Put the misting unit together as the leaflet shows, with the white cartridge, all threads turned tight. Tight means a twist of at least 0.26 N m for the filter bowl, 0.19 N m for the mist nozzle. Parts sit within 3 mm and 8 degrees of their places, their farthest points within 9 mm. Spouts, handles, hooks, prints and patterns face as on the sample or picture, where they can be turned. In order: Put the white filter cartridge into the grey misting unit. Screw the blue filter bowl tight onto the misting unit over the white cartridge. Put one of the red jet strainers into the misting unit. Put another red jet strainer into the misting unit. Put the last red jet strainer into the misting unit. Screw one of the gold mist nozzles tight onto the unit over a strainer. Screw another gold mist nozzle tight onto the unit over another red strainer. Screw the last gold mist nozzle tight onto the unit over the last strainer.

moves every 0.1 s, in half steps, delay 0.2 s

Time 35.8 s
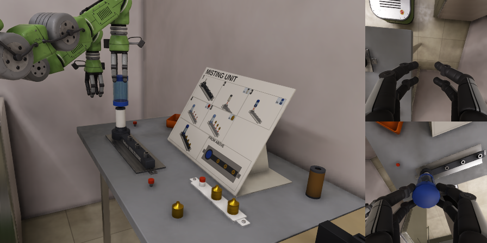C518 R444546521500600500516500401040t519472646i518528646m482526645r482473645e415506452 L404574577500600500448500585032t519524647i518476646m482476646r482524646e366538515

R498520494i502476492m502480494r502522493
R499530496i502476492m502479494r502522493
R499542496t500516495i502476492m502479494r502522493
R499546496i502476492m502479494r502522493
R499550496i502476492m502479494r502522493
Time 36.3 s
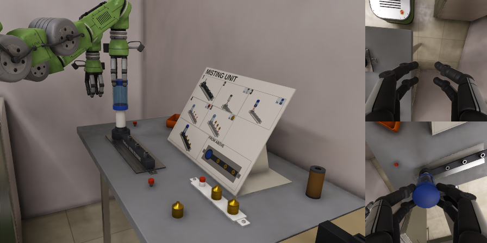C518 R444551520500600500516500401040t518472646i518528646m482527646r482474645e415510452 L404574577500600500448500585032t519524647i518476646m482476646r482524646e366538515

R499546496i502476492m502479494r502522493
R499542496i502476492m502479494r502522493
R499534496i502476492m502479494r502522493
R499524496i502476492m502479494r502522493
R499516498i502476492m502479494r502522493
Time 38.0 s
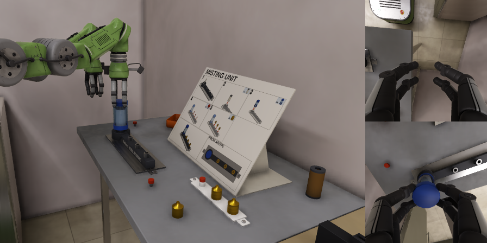C518 R443569521500600500516500401040t519472646i518528646m482526646r482474646e414522451 L404574577500600500448500585032t519524647i518476646m482476646r482524646e366539515

R500500496500510500500i502476492m502479493r502522493
R502502495500538500500i502476492m502479493r502522493
R502504495500568500500i502476492m502479493r502522493
R502504495500592500500i502476492m502479493r502522493
R502504495500606500500i502476492m502479493r502522493
R502504495500612500500i502476492m502480494r502522493
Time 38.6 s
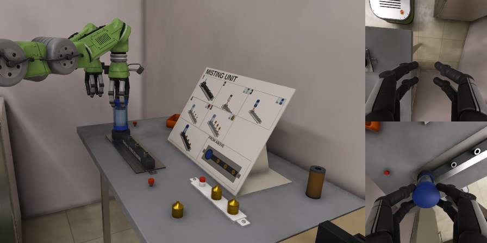C518 R443569521500600500491500400040t519472646i518528646m482526646r482473646e414521450 L404574577500600500448500585032t519524647i518476646m482476646r482524646e366538515

R502504495498612501500i502476493m502479494r502522493
R502504493498612501500i502476492m502479493r502522493
R502504493500612500500i502476492m502479493r502522493e500488500
R502504493500612500500i502476492m502479493r502522493e500500500
R500504494500612500500i502476492m502479493r502522493
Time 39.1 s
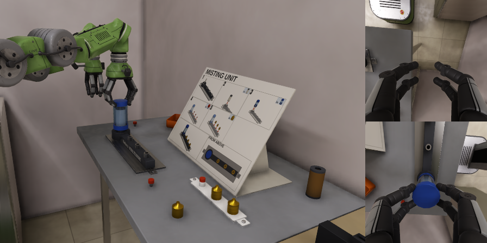C518 R444569521500600500412500453040t519472646i518528646m482526646r482474646e414516450 L404574577500600500448500585032t519524647i518476646m482476646r482524646e366538515

R500504494498612501500i502476492m502479493r502522493e501498504
R500504494498614501500i502476492m502479493r502522493e501504504
R500504494500614500500i502476492m502479493r502522493e501504502
R499504492500612500500i502476492m502479493r502522493e501504502
R499504492498612501500i502476492m502479493r502522493e503500501
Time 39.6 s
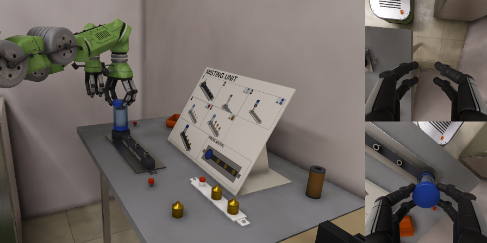C518 R444569521500600500414500551040t519472646i518528646m482527646r482474646e414515450 L404574577500600500448500585032t519524647i518476646m482476646r482524646e366539515

R498504494498612501500i502476492m502479493r502522493e501502504
R498504494500612500500i502476492m502479493r502522493
R498504494500612500500i502476492m502479493r502522493
R498504494501612502500i502476492m502479493r502522493
R498504494500612500500i502476492m502479493r502522493
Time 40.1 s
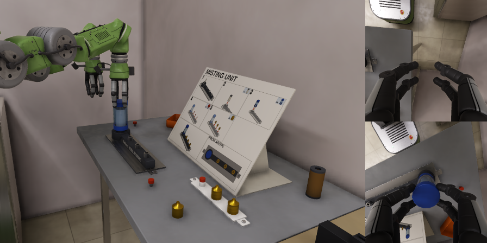C518 R444570521500600500499500600040t519472646i518528646m482526646r482474646e414515449 L404574577500600500448500585032t519524647i518476646m482476646r482524646e366539515

R499504496500612500500i502476492m502479493r502522493
R499504496500612500500i502476492m502479493r502522493
R499504496501612502500i502476492m502479493r502522493
R499504496501612502500i502476492m502479493r502522493
R499504496500612500500i502476492m502479493r502522493
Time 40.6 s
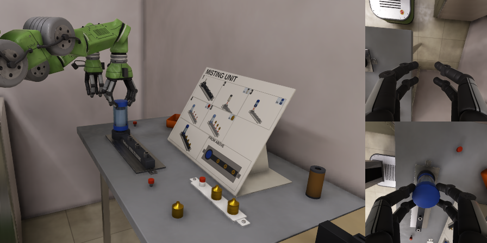C518 R444570520500600500585499553040t519472646i518528646m482526646r482474646e414509449 L404574576500600500448500585032t519524647i518476646m482476646r482524646e366539515

R499506498498612501500t499510497i501485496m501487496r501514496
R499506498500612500500t500502500i500497500m500498500r500502500
R501506497500608500500t500499500i500501500m500501500r500499500
R501506497500592500500t500499500i500502500m500501500r500499500
R501504497500568500500t500499500i500502500m500502500r500499500
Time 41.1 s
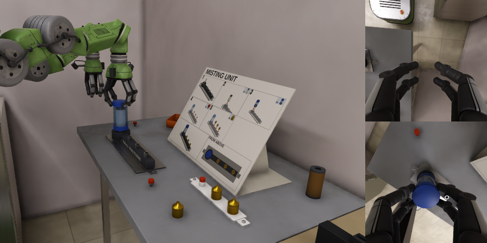C518 R444570520500600500590500456041t518471646i518528646m482527646r482473646e414508449 L404573576500600500448500585032t519524647i518476646m482476646r482524646e366539515

R500504496500536500500t500498500i500502500m500502500r500499500
Rt500493500i500506500m500508500r500493500e502542506
R499498496i500506500m500509500r500491500
Rt500496501m500507501r500491501
Ri500503501m500503501r500496501
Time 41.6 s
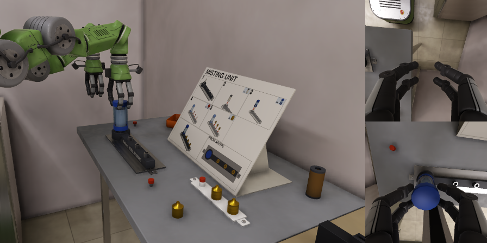C518 R444571520500600500557500418048t519467646i518531646m482531646r482469646e414509449 L404574577500600500448500585032t519524647i518476646m482476646r482524646e366539515

R499498496500488500500r500500501e501510504
R499498496500462500500r500502500
R499500496500436500500
R499498498500414500500
R499500496500400500500
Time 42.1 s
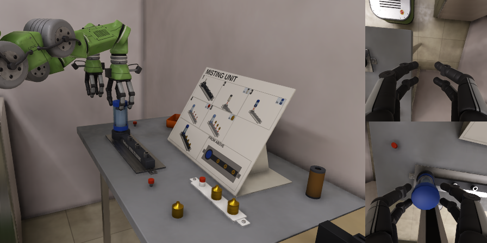C518 R444571520500600500567500425058t519463647i518537647m482538647r482462647e414510449 L404574577500600500448500585032t519524647i518476646m482476646r482524646e366539515

R499498496500394500500
R499500496500392500500
R499498498500392500500
R499498496500394500500
R499498496501394502500
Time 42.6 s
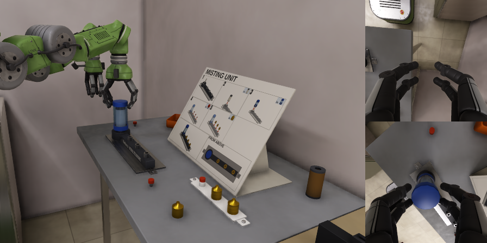C518 R444571520500600500600500506058t519463647i518537647m482538647r482463647e414514449 L404574577500600500448500585032t519524647i518476646m482476646r482524646e366539515

R500500496501394502500
R501498497500394500500
R499498498500394500500
R497498497500394500500
R499498496502394499500
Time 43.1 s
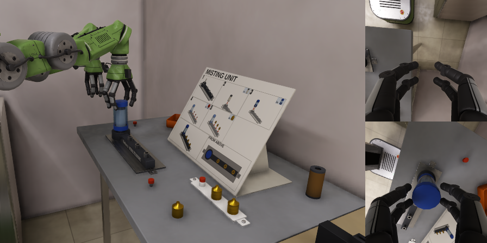C518 R444571520500600500551500586058t519463647i518537647m482538647r482463647e414518450 L404574577500600500448500585032t519524647i518476646m482476646r482524646e366539515

R499498496500392500500
R499498496500392500500
R499498498500394500500
R499500496500394500500
R499498496500394500500
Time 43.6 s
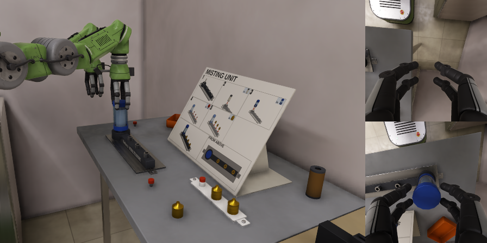C518 R444570521500600500456500590058t519463647i518537647m482538647r482463647e414522450 L404574577500600500448500585032t519524647i518476646m482476646r482524646e366539515

R499498496500394500500
R499498496500394500500
R499498496500394500500
R500498496500394500500
R499498498500394500500
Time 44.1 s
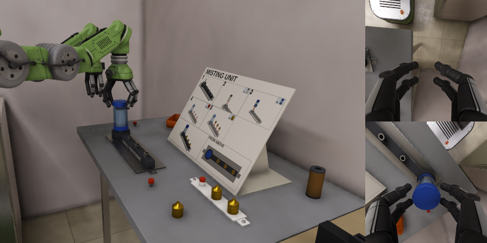C518 R444571520500600500401500514058t519463647i518537647m482538647r482463647e415526451 L404574577500600500448500585032t519524647i518476646m482476646r482524646e366539515

R499498498502392499500
R499498496502392499500
R498500494500394500500
R499498496500394500500
R499498496500394500500
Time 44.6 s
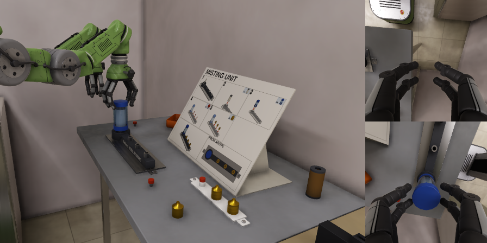C518 R444571521500600500434500425058t519463647i518537647m482538647r482463647e415529452 L404574577500600500448500585032t519524647i518476646m482476646r482524646e366539515

R499498496500400500500t500505500i500495500m500495500r500505500
R499500496500412500500t500510500i500490500m500490500r500510500
R499498498500436500500t500511500i500488500m500488500r500512500
R499496496500468500500t500505499i500493499m500493499r500507499
R499498496500490500500t500510497i500486496m500486496r500515496
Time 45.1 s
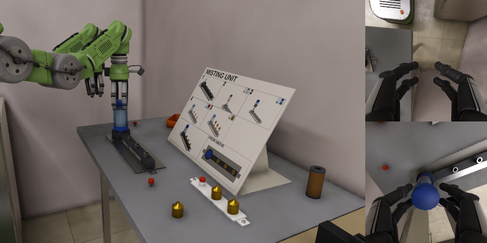C518 R444571520500600500520500402050t519467647i518533647m482534647r482466647e415532453 L404574577500600500448500585032t519524647i518476646m482476646r482524646e366539515

Rt500517494i500477492m500477492r500525492
Rt500518494i500475491m500475491r500527491
R498496494502512499500r500526491
R498496494502538499500
R499496496500564500500i500477492
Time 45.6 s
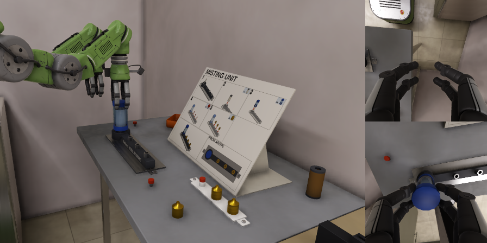C518 R444571521500600499534499406038t519473646i518527646m482528646r482472646e415532453 L404574577500600500448500585032t519524647i518476646m482476646r482524646e366539515

R499496496500588500500
R499496496500600500500
R499496496500606500500
R500496496500608500500
R500496496500608500500
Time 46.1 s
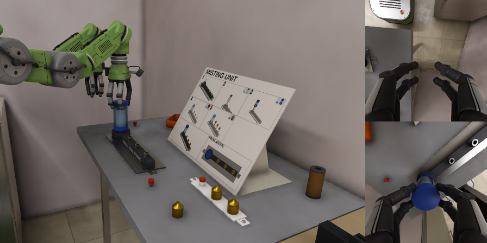C518 R444571521500600500473500404038t519473646i518527646m482527646r482472646e415530452 L404574577500600500448500585032t519524647i518476646m482476646r482524646e366539515

R500496496500606500500
R500496496500606500500e500488500
R500496496500606500500
R500496496500606500500
R500496496500606500500
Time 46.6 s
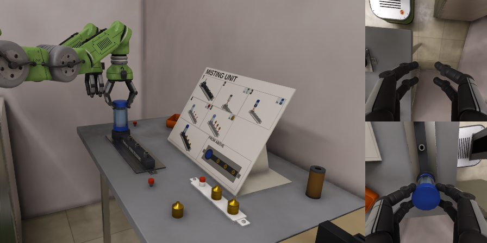C518 R444571521500600500405500469038t519473646i518527646m482528646r482472646e415526451 L404574577500600500448500585032t519524647i518476646m482476646r482524646e366539515

R500496496500606500500
R500496496500606500500
R500496496500606500500e501484502
R500496496500608500500
R500496496500606500500
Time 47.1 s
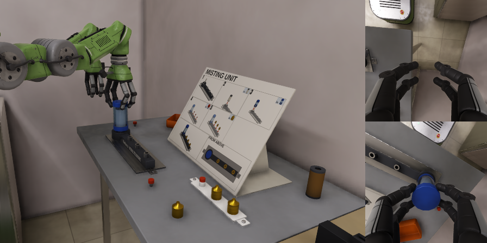C518 R444571521500600500421500562038t519473646i518527646m482528646r482472646e414522450 L404574577500600500448500585032t519524647i518476646m482476646r482524646e366539515

R500496496500606500500
R500496496500606500500
R500496496500608500500e501486502
R500496496500606500500e503496503
R500496494500606500500e503502503
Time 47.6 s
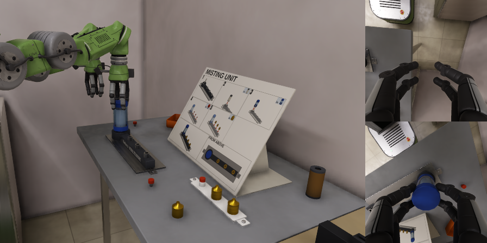C518 R444571521500600500507500600038t519473646i518527646m482528646r482472646e414517449 L404574577500600500448500585032t519524647i518476646m482476646r482524646e366539515

R500496494500606500500
R500496494500606500500e503496503
R500496494500606500500e503498503
R500496494500608500500e501500504
R500496494500606500500e501496504
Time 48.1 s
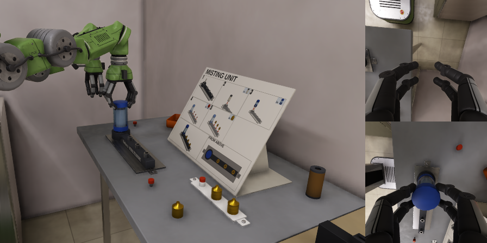C518 R444572521500600500587500549038t519473646i518527646m482527646r482472646e414516449 L404574577500600500448500585032t519524647i518476646m482476646r482524646e366539515

R500496494500606500500t499510497i501485496m501485496r501516496e501496504
R500496494500606500500t500502500i500497500m500497500r500503500e501498504
R500498494500600500500t500499500i500501500m500501500r500499500e501498504
R498498494500586500500t500499500i500502500m500502500r500499500
R499498496500566500500t500499500i500502500m500502500r500499500
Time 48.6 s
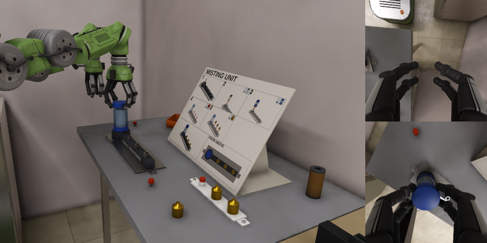C518 R444572521500600500589500455039t519472646i518527646m482528646r482471647e414516449 L404574577500600500448500585032t519524647i518476646m482476646r482524646e366539515

R499498496500534500500t500499500i500502500m500502500r500499500
Rt500493500i500508500m500507500r500493500
Rt499492499i500508500r500492499
Rt499494500r500494500
Rt499498500m500503500r500498500
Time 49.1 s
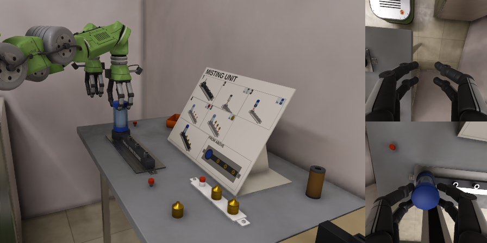C518 R444571520500600500558500419047t519468647i518531646m482531646r482468647e414514449 L404574577500600500448500585032t519524647i518476646m482476646r482524646e366539515

R499498496500490500500i500501500
R499498496500462500500r500501500e501514504 Le501498504
R499498496500432500500
R499500496500410500500
R499498498500396500500
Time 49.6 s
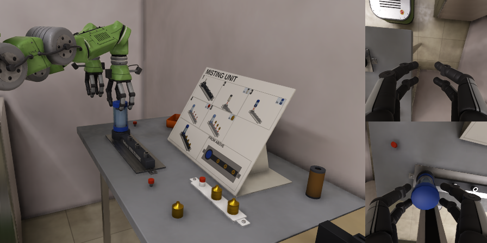C518 R444571520500600500568500426059t518462646i518537646m482537646r482462647e414516449 L404574577500600500448500585032t519524647i518476646m482476646r482524646e366539515

R499498496500392500500
R499498496500390500500
R499500496501390502500
R499498498501392502500
R500498496500390500500
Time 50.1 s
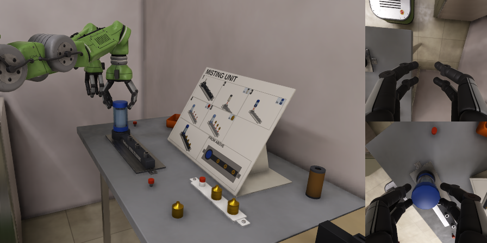C518 R444571520500600500599500510059t518462646i518537646m482537646r482463647e414520450 L404574577500600500448500585032t519524647i518476646m482476646r482524646e366538515

R499498496502390499500
R499500496500390500500
R499500496500390500500
R499498498500390500500
R499498496500390500500
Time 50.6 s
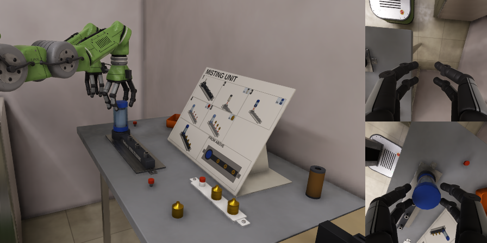C518 R444572520500600500544500590059t518462646i518537646m482537646r482463647e414524450 L404574577500600500448500585032t519524647i518476646m482476646r482524646e366538515

R499496498500392500500
R499498496500390500500
R499498496500390500500
R499500496500390500500
R499498498500390500500
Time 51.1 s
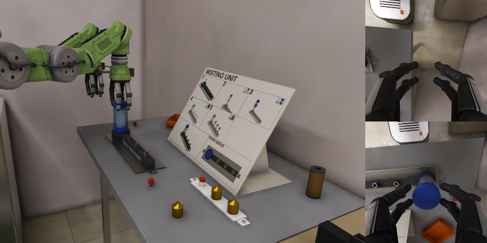C518 R444571520500600500448500585059t518462646i518537646m482537646r482463647e415527451 L404574577500600500448500585032t519524647i518476646m482476646r482524646e366538515

R499498498500392500500
R499498496500390500500
R499498496500390500500
R499496496502390499500
R499498496502392499500
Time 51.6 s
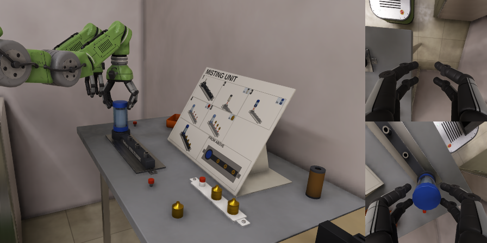C518 R444572520500600499400500501059t518462646i518537646m482537646r482463647e415530452 L404574577500600500448500585032t519524647i518476646m482476646r482524646e366538515

R499500496500392500500
R499498496500390500500
R499496496500390500500
R499498496500392500500
R499498496500392500500
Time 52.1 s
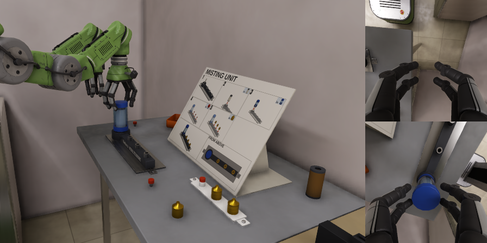C518 R444571521500600500446500416059t518462646i518537646m482537646r482463647e415533453 L404574577500600500448500585032t519524647i518476646m482476646r482524646e366538515

R499498496500396500500t500504500i500496500m500496500r500504500
R499498496500410500500t500510500i500490500m500490500r500510500
R499498496500434500500t500512500i500488500m500488500r500512500
R499498496500466500500t500504499i500494499m500495499r500506499
Rt500508498i500487497m500487497r500514497
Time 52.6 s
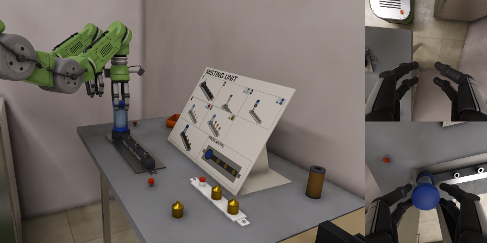C518 R444571521500600500537500407052t518466647i518534646m482534646r482466647e416535453 L404574577500600500448500585032t519524647i518476646m482476646r482524646e366538515

Rt500515495i500478493m500478493r500523492
Rt500518494i500475491m500474491r500526491
R498498494502512499500t500517495i500476492
R499496496502538499500m500476492
R499496496500566500500i500477492
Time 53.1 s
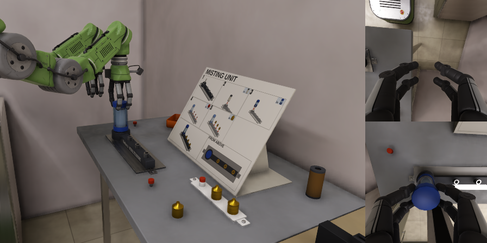C518 R444572521500600499550499414039t519472646i518527646m482528646r482472646e416535454 L404574577500600500448500585032t519524647i518476646m482476646r482524646e366538515

R499498496500588500500
R499498496500602500500
R499498496500608500500
R500498496500608500500
R500498496500608500500
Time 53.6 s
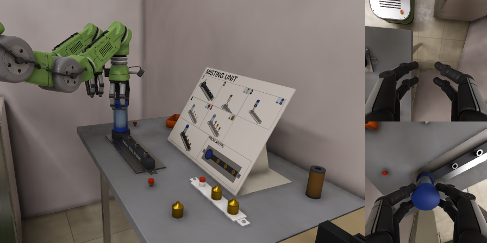C518 R444572521500600500490500401038t519472646i518527646m482527646r482472646e415534453 L404574577500600500448500585032t519524647i518476646m482476646r482524646e366538515

R500498496500608500500
R500498496500610500500
R500498496500610500500
R500498496500608500500
R500498496500608500500
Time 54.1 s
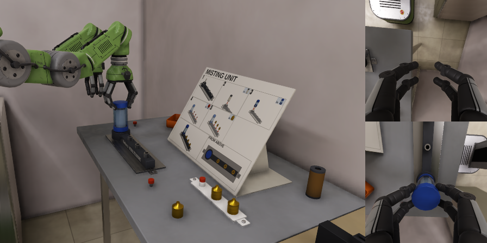C518 R444572521500600500411500455038t519473646i518527646m482528646r482472646e415530452 L404574577500600500448500585032t519524647i518476646m482476646r482524646e366538515

R500498496500608500500e499486498
R500498496500608500500
R500498496500608500500
R500498496500608500500e500484500
R500498496500608500500
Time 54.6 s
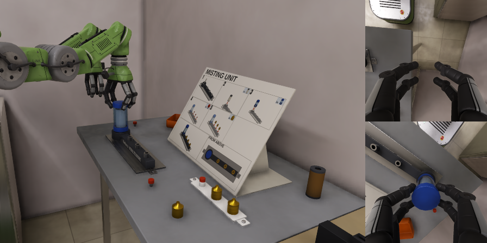C518 R444572521500600500414500551038t519473646i518527646m482528646r482472646e415526451 L404574577500600500448500585032t519524647i518476646m482476646r482524646e366538515

R500498496500608500500
R500498496500608500500e501484502
R500498496500608500500
R500498496500608500500
R500498494500608500500
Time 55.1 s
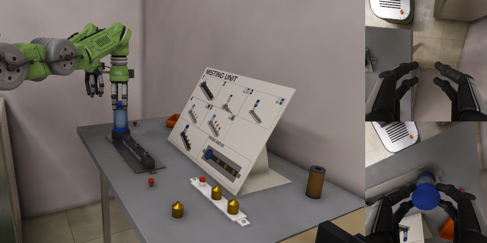C518 R444572521500600500496500600038t519473646i518527646m482528646r482472646e414522450 L404574577500600500448500585032t519524647i518476646m482476646r482524646e366538515

R500498494500608500500
R500498494500608500500e501488502
R500498494500608500500e503498503
R500498494500608500500e501500504
R500498494500608500500e501498504
